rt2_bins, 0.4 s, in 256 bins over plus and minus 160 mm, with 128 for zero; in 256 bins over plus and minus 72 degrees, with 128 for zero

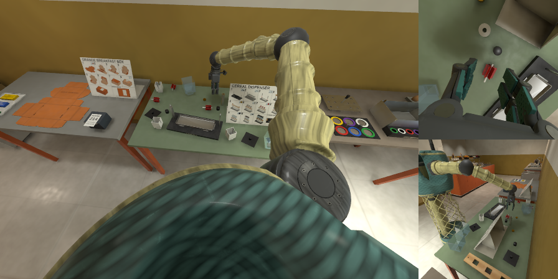R 838 -591 931, 0 0 -100, -85 52 0, 52. Base. Head -34 57. Camera 108 -41 1635, 45 -30 -84, -56 -83 0

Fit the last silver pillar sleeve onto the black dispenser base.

0 118 81 114 127 128 130 136 128 128 128 128 128
